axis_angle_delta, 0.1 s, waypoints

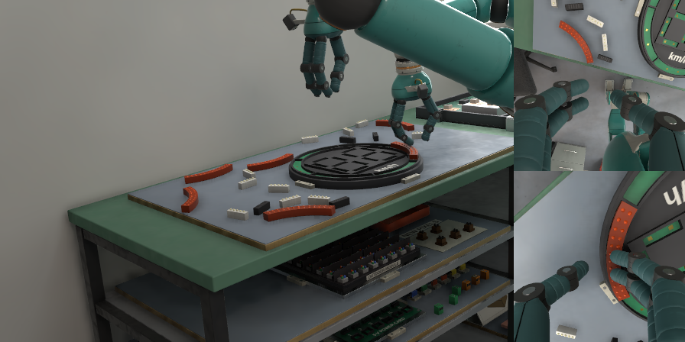R 459 -120 72, -5 -6 -100, 66 75 -7, 24, tips 0 -21 145, 12 20 146, -12 20 146. L 450 236 251, 0 0 -100, 0 -100 0, 24, tips 0 21 145, 12 -20 146, -12 -20 146. Base. Camera -251 1291 463, 62 -74 -27, -78 -62 -9

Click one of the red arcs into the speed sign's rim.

right position: -0.3 -0.3 -0.8; rotation: -0.77 0.62 -0.12 1.3; thumb: 0.0 0.0 0.0; index: 0.0 0.0 0.0; middle: 0.0 0.0 0.0
left position: 0.0 0.0 0.0; gripper: 2.4; thumb: 0.0 0.0 0.0; index: 0.0 0.0 0.0; middle: 0.0 0.0 0.0
